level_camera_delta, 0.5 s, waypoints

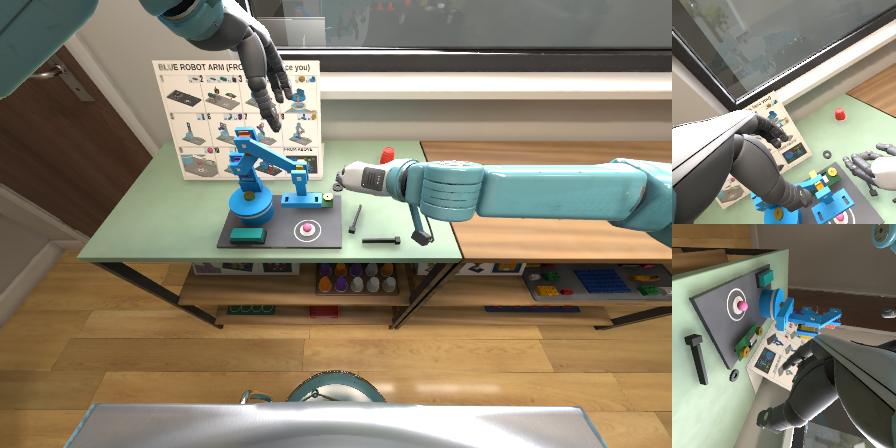R 55 329 367, 7 61 79, -99 -8 15, 46, tips 15 5 125, 15 88 126, 7 44 74. L -88 170 353, 25 97 0, 1 0 -100, 75, tips 15 -2 124, 24 -92 126, 6 -91 126. Base. Camera 1273, 0 80 59, 100 0 0

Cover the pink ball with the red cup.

R571479679513546490501t500500500i500500500m500500500 L500491501t500500500i500500500m500500500 B500500500
